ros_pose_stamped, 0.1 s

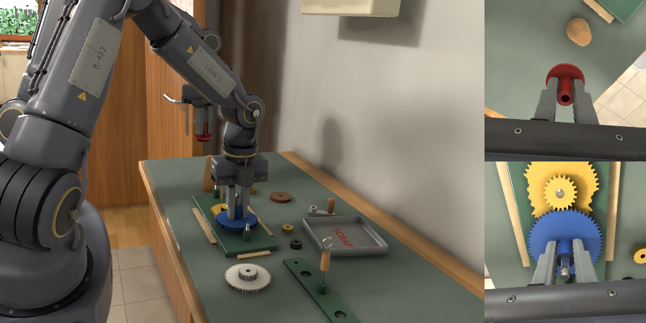R 442 -33 941, 0 0 -100, 100 -7 0, 17. L 462 257 1049, 0 0 -100, -90 -44 0, 17. Base. Camera 106 -772 1330, 40 86 -32, 91 -40 5
right_pose: {position: {x: 0.4417, y: -0.0326, z: 0.9414}, orientation: {x: -0.731, y: -0.682, z: 0.001, w: 0.000}}
right_gripper: {position: 0.0174}
left_pose: {position: {x: 0.4624, y: 0.2572, z: 1.0486}, orientation: {x: -0.849, y: 0.528, z: -0.002, w: 0.001}}
left_gripper: {position: 0.0165}
base: {forward: 0.0000, left: 0.0000, turn_left: 0.000}

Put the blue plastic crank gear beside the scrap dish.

right_pose: {position: {x: 0.4413, y: -0.0322, z: 0.9557}, orientation: {x: -0.731, y: -0.682, z: 0.000, w: 0.000}}
right_gripper: {position: 0.0117}
left_gripper: {position: 0.0109}
